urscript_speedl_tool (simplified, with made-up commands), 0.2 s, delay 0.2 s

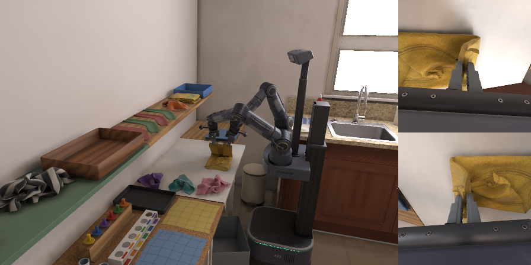R 230 791 2000, -17 91 37, -24 33 -91, 7. L 121 791 2027, 8 94 32, 24 -33 91, 7. Base. Camera 1670, 0 33 94, 100 -1 0

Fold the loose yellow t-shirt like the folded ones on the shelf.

right: speedl(in_tool([0.008, 0.139, 0.043, 0.19, 0.00, -0.04]), a=5)
right: rq_move(241)
left: speedl(in_tool([0.001, -0.140, 0.044, -0.22, 0.00, 0.01]), a=5)
left: rq_move(242)
set_base([0.000, 0.000, 0.00])
